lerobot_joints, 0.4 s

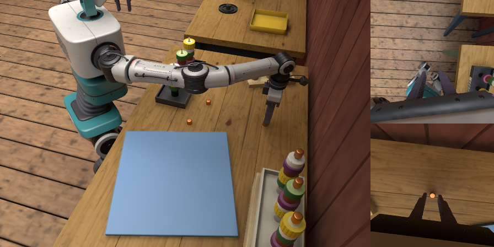R joints 100 57 -101 40 -84 93 -146, 515 -597 45, 0 0 -100, -78 -62 0, 36. L joints 140 50 -94 121 -45 103 -54, 283 193 239, 1 0 -100, 79 -62 1, 40. Torso joints 380. Base. Camera -195 -1095 870, 37 57 -73, 84 -54 0
{"right_j1.pos": 100.4, "right_j2.pos": 56.5, "right_j3.pos": -101.2, "right_j4.pos": 39.5, "right_j5.pos": -84.5, "right_j6.pos": 92.8, "right_j7.pos": -145.9, "right_grip.pos": 28, "left_j1.pos": 139.7, "left_j2.pos": 50.5, "left_j3.pos": -93.8, "left_j4.pos": 120.5, "left_j5.pos": -45.2, "left_j6.pos": 102.7, "left_j7.pos": -53.9, "left_grip.pos": 31, "t1.pos": 379.5, "forward.pos": 0.0, "left.pos": 0.0, "turn_left.pos": 0.0}

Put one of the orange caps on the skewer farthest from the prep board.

{"right_j1.pos": 96.9, "right_j2.pos": 57.7, "right_j3.pos": -100.9, "right_j4.pos": 41.5, "right_j5.pos": -83.7, "right_j6.pos": 89.4, "right_j7.pos": -144.9, "right_grip.pos": 28, "left_j1.pos": 139.7, "left_j2.pos": 50.5, "left_j3.pos": -93.8, "left_j4.pos": 120.6, "left_j5.pos": -45.2, "left_j6.pos": 102.7, "left_j7.pos": -53.9, "left_grip.pos": 31, "t1.pos": 379.5, "forward.pos": -0.3, "left.pos": 0.0, "turn_left.pos": 0.0}
